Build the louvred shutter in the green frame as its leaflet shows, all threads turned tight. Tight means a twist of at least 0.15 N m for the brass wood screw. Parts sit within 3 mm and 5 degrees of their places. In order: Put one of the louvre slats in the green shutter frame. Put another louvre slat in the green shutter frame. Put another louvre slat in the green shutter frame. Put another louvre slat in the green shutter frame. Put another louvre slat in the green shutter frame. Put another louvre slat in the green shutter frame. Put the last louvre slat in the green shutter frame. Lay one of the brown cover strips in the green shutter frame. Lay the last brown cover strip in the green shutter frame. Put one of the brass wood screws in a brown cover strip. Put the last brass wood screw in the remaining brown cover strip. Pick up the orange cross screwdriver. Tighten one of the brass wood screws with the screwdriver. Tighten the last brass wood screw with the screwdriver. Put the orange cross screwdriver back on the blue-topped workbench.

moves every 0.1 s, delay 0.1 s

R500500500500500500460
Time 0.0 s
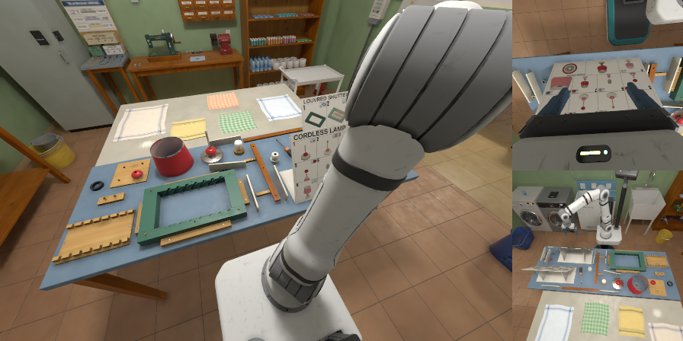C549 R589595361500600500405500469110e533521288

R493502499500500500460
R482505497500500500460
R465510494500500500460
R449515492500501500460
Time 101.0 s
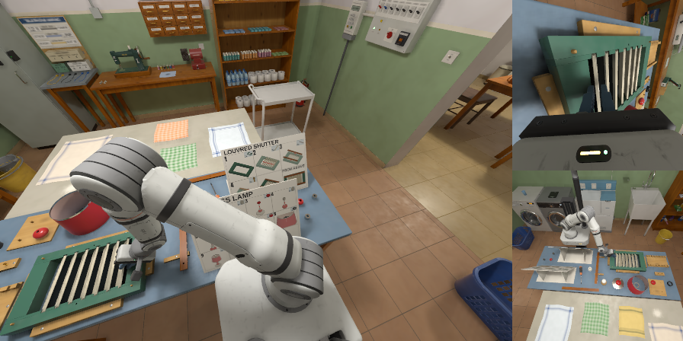C549 R374686288432570479433429479012e446557292

R505480501501500496500
R504477502502499494500
R504483502503499492500
R502486504504499491500
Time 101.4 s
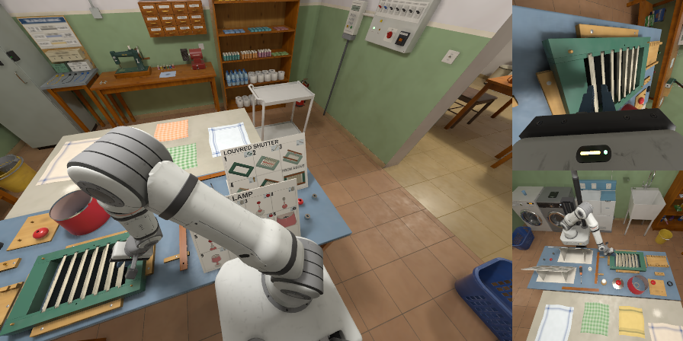C549 R376679289438576480428435477013e452550291

R503486504504499491500
R503486504504499491500
R503487503504498490500
R503487506504498490527
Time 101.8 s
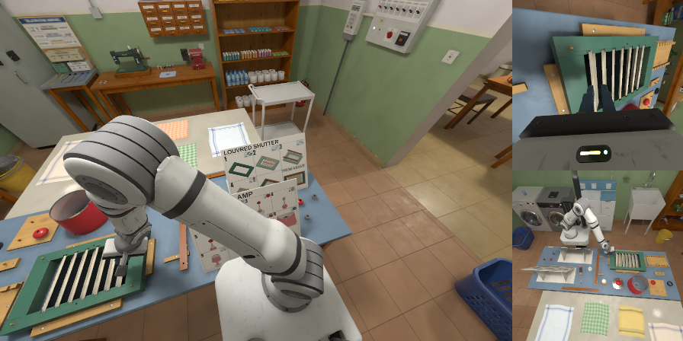C549 R377673290448584484421446473013e457545288

R508489522507493492500
R515492539510488493500
R521496552512483492500
R524499560513479493500
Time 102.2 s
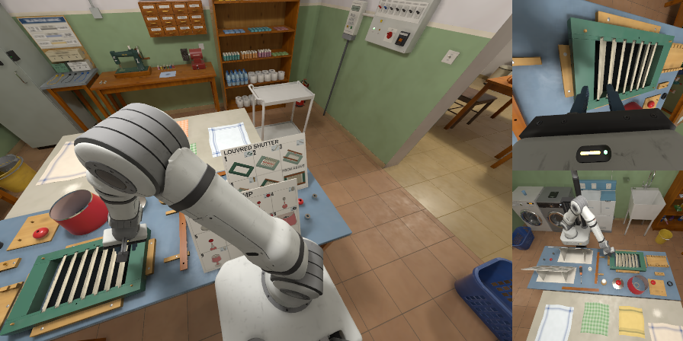C549 R382669303460591488421459455040e461542293

R526501567513476494500
R528502571512474494500
R529502572511473494500
R529502571511473494500
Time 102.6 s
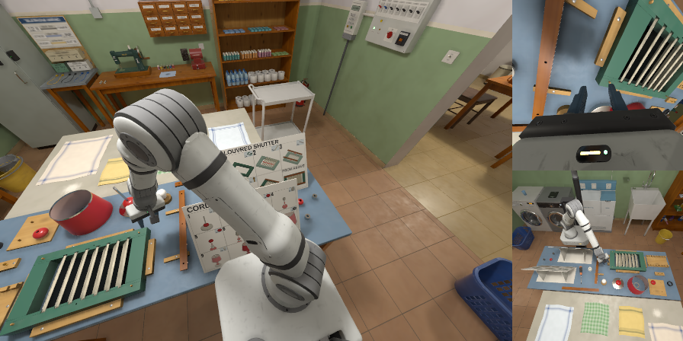C549 R393669331471595491440474424040e464544306

R528502571511473493500
R528502571510472493500
R528502572509472493500
R528502572507472493500
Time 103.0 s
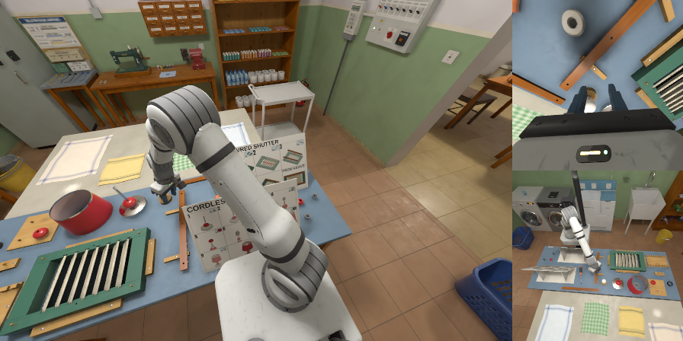C549 R404670360482598494472489405040e467549319

R528502571507472493500
R527502571506472492500
R526503569506472492500
R523510561504475493500
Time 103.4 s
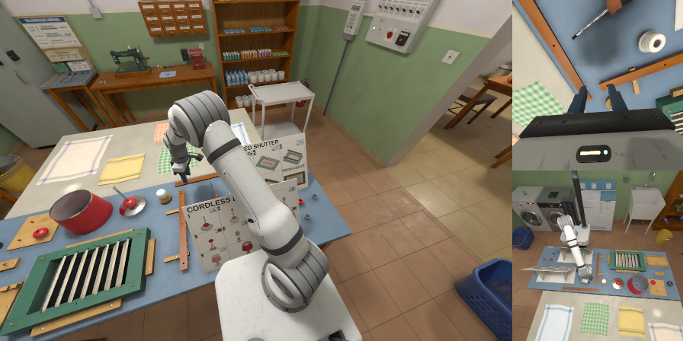C549 R415671389494600498509498400040e469558333

R519519549503480495500
R512530531502487496500
R506535516501493498500
R502533505
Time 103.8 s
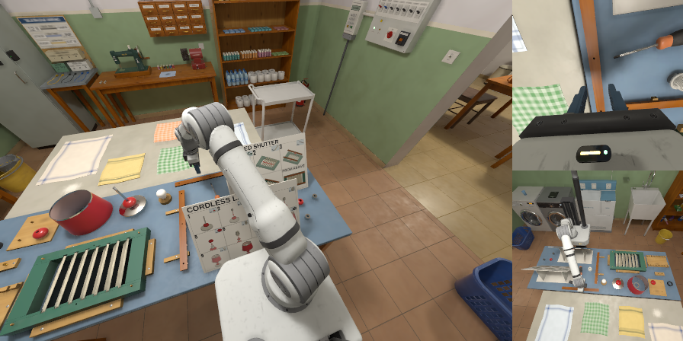C549 R421681403500600499529499404040e468570342

R500525501
R499514500
R499506499
hold
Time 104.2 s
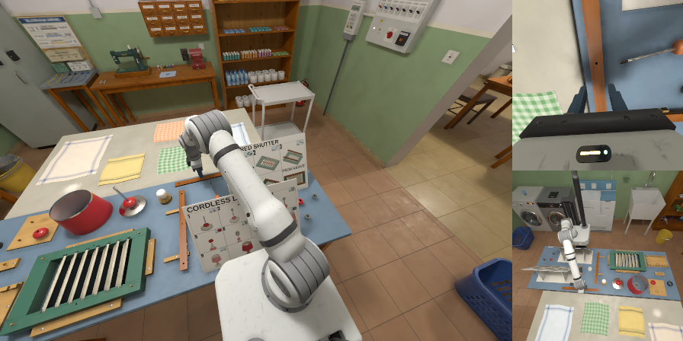C549 R421688404500600500530500405040e467574344

R500500499
hold
hold
R500507499
R500514499
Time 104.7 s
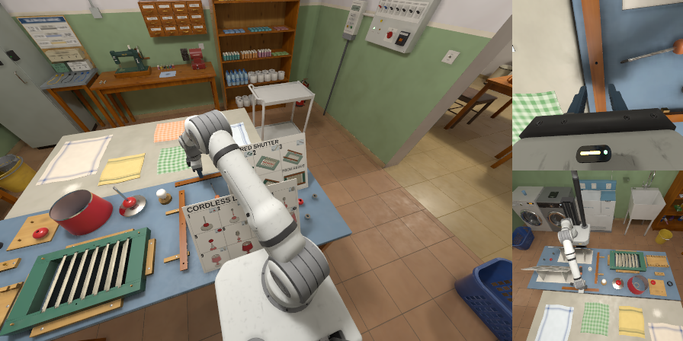C549 R421689403500600500530500405040e467574344

R500519498501499500500
R500518499
R500516498
R500512500500500500500
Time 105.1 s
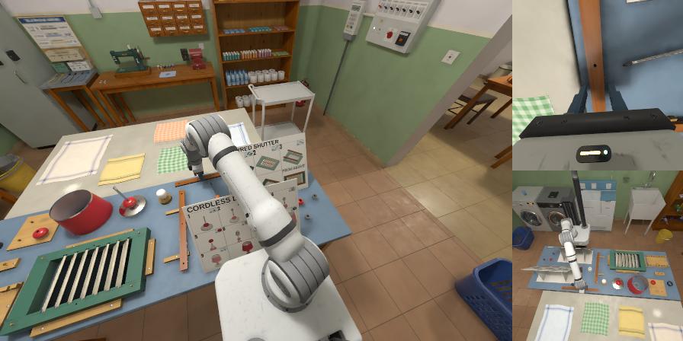C549 R421696403500600501531501405040e465578345

R500507500
hold
hold
R500500500500500500460
R500500500
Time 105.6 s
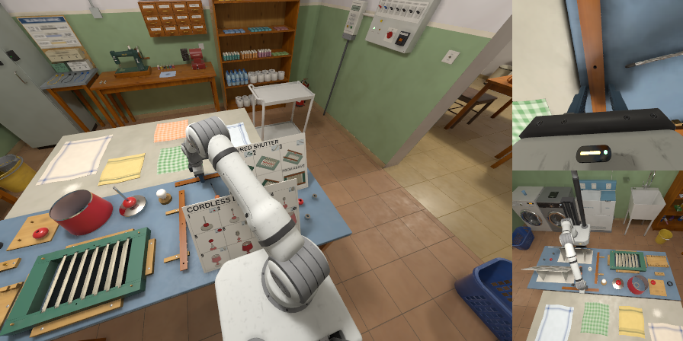C549 R421698403500600500531500405040e465580346

hold
hold
hold
hold
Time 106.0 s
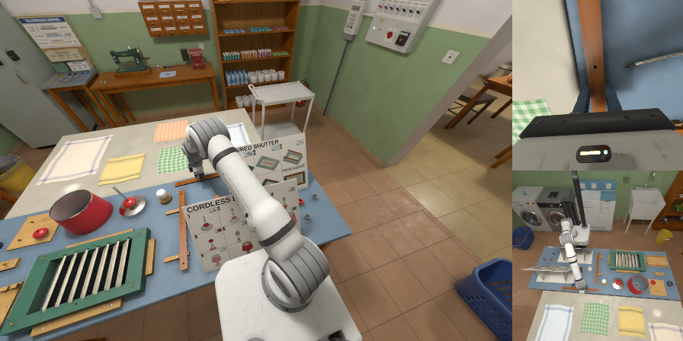C549 R421698403500600500531500405027e465580346

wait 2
R500488500
R500475500
R500456499
R500444497
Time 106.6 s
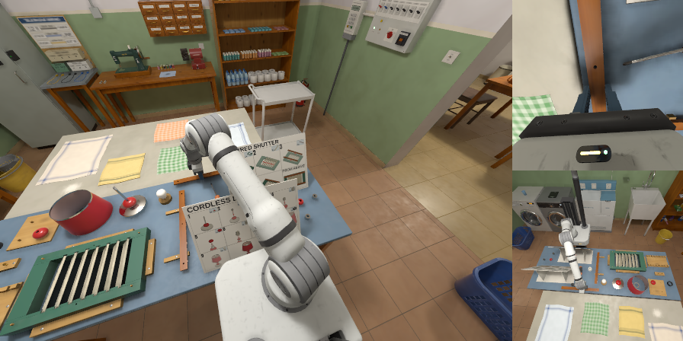C549 R421690403500600500531500405027e467574344

R493435492
R486436484
R473445473
R463457463
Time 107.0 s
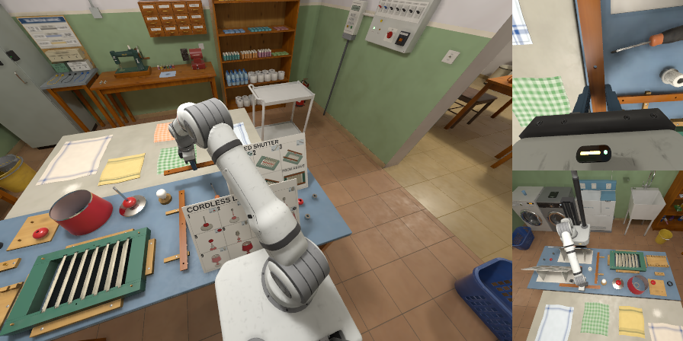C549 R415665397500600501531501405027e469560335

R456468456
R454474452
R454478450
R455480448
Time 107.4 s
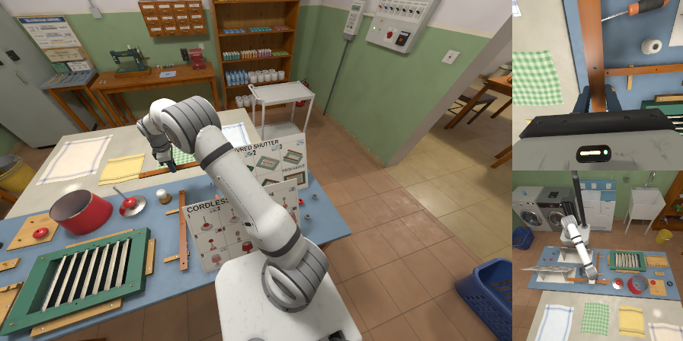C549 R397653378500600501531500405027e462556323

R456483446
R458485444
R460489443
R462494441
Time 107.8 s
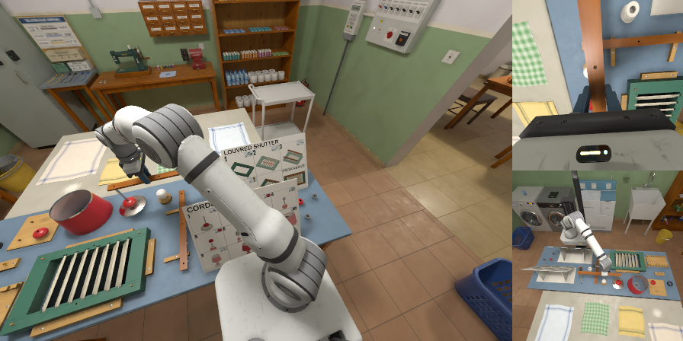C549 R380647356500600501531500405027e455555312

R464500439500501500500
R467504437
R469507436
R469509436
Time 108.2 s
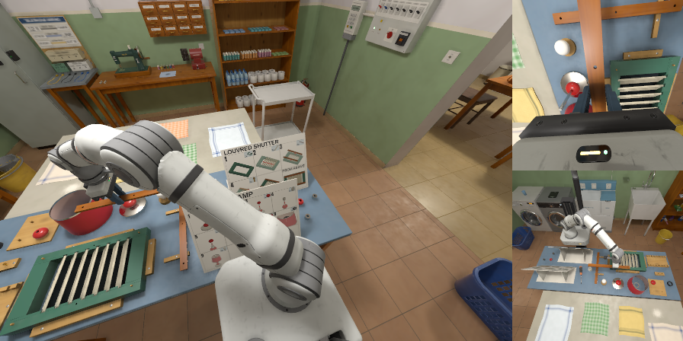C549 R366648331501600501530501404027e448557300

R469512437
R469514437
R469516438
R469517439
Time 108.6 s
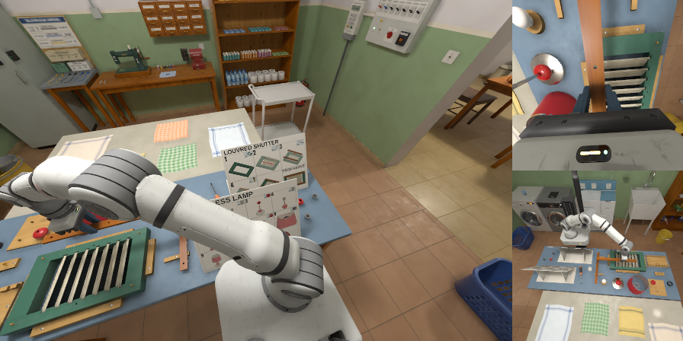C549 R353654306501600501530501405027e439564289

R469518439
R469519439
R469520440
R470521443
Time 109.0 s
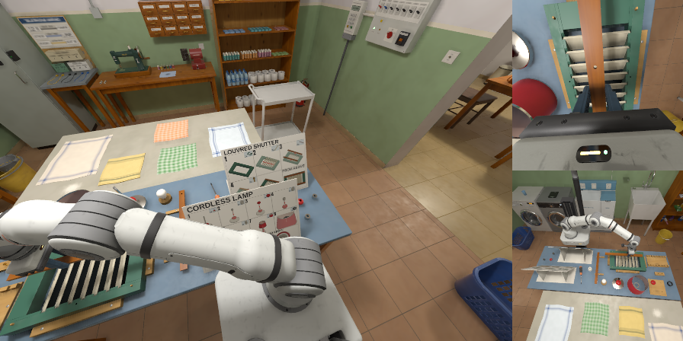C549 R340661281501600501530501404027e430579277

R475523453
R482524466
R490523482
R496519493
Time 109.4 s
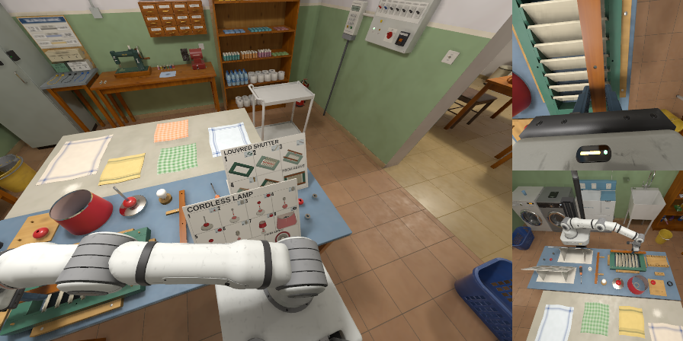C549 R333671266501600501530501405027e424598269

R499512499
R500505500
hold
R500500500
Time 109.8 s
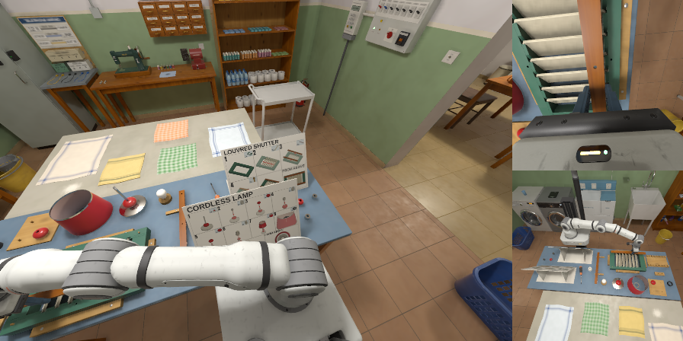C549 R332674266500600501530500405027e424600269

hold
hold
R503504491500501500500
R506509483499501500500
R506514479
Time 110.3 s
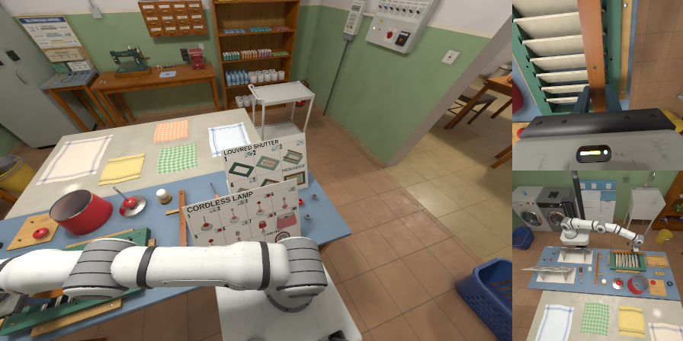C549 R333676263500600500529500404027e424599267

R505517483
R503518489
R502517495
R501514498
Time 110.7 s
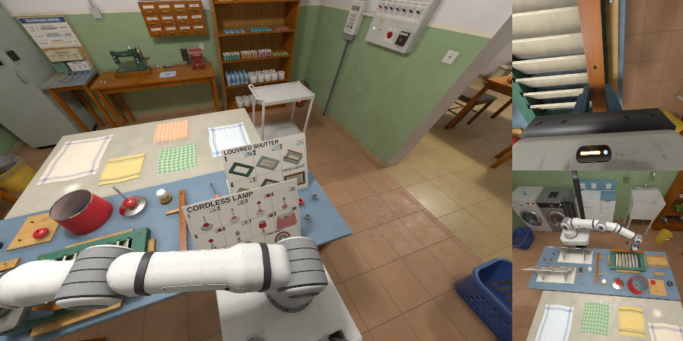C549 R334682258500600500529500404027e424600265

R501511499
R501506500
R501503500
R500501501
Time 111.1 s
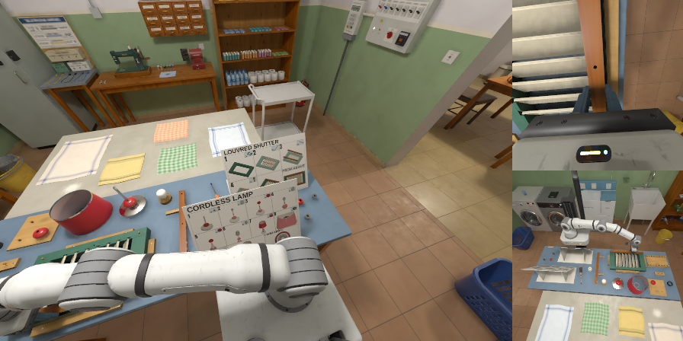C549 R335686257500600500529500404027e424601265

R499501502
R498501501
R498500499
R499501498
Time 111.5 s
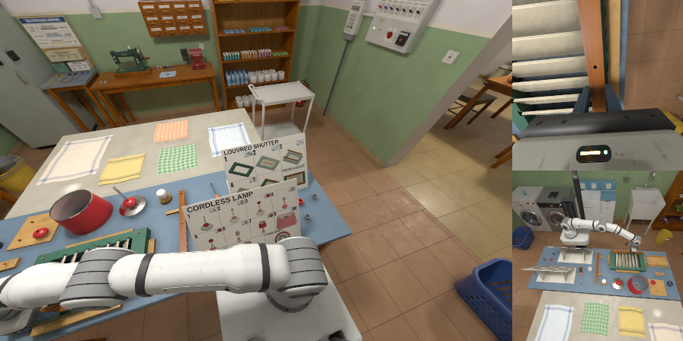C549 R334687258500600500529500404027e423603265

R500501497
R502502498
R502502498
R501502500
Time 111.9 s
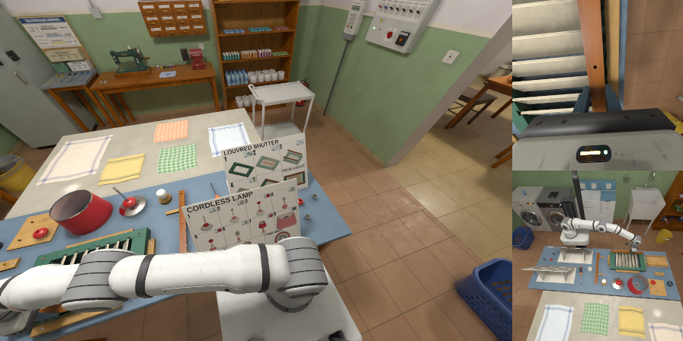C549 R335687257501600500529500404027e424602265

R500503500
R500504500
R500504500
hold
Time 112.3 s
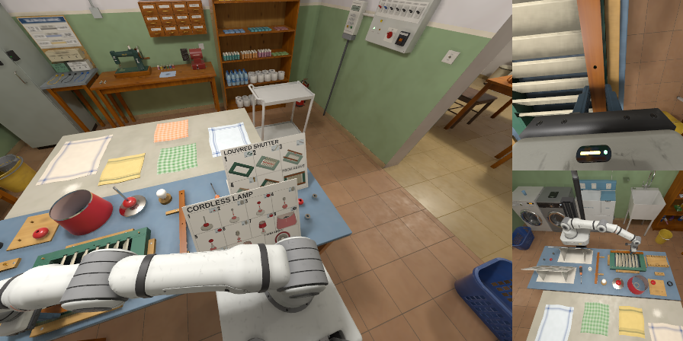C549 R335688257501600500529500404027e424603265

hold
R500501500500500500511
hold
hold
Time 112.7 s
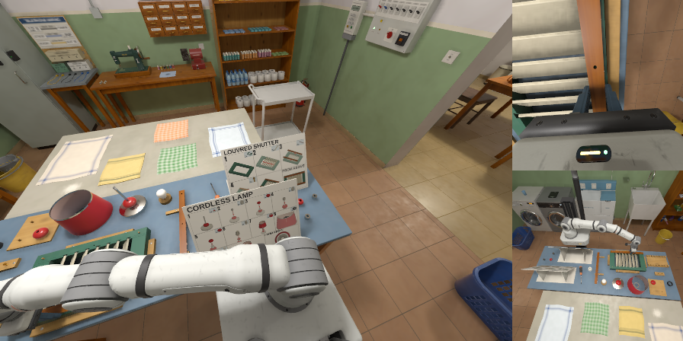C549 R335689257500600500529500404035e423603265

hold
R500498500
R500488500
R501475502500501500500
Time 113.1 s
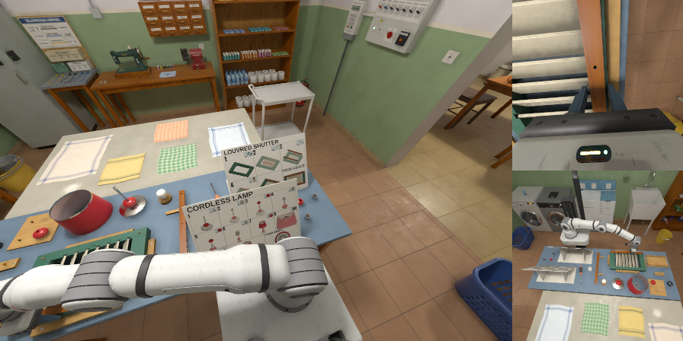C549 R335687257501600500529500404038e424602265

R511463512500506501500
R523459524500513500503
R537469539500521500500
R546485549500527500500
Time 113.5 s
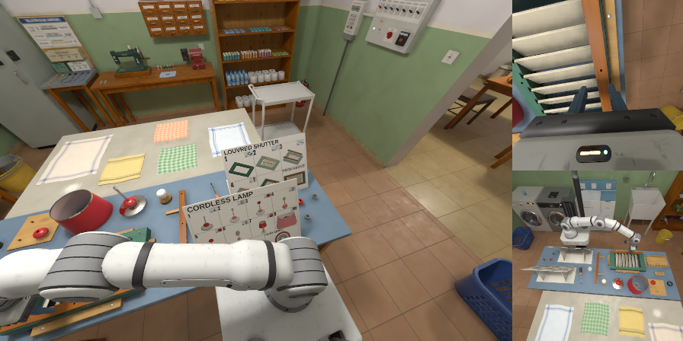C549 R343673266500600500513500401041e429581269

R551495554500530500500
R553496555500531499500
R553496554500531499500
R552497554500530499500
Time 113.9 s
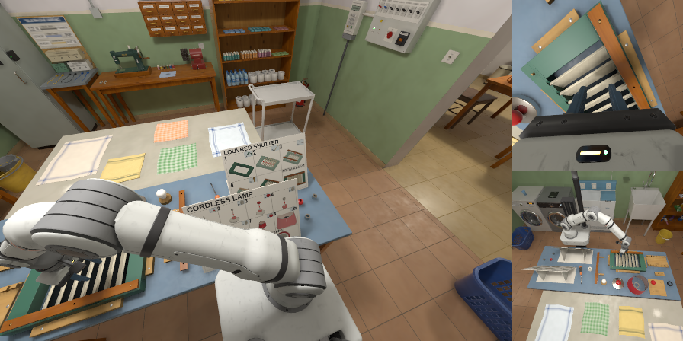C549 R364671288500600500471500404041e441560280

R552497554500530499500
R552496555500530499500
R552496555500530499500
R552496555501530499500
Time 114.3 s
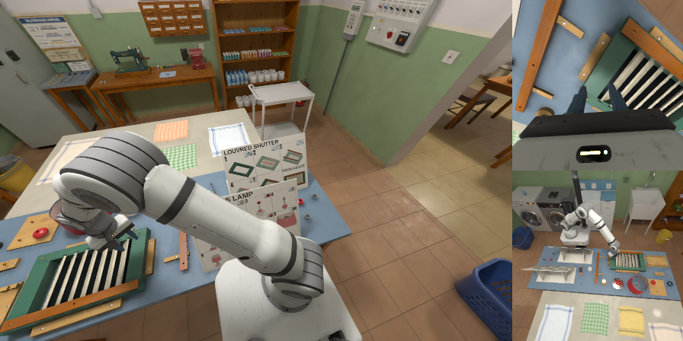C549 R385670310500600499434499425041e453549292

R552497554501530499500
R550498553501530500500
R545504548500527500500
R538513540500522499500
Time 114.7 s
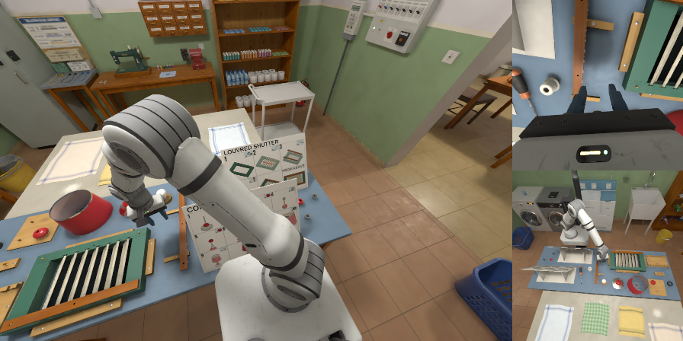C549 R405669330499600500409499458041e463543302

R525526526500514499500
R513535515501508500500
R505533506
R501526502
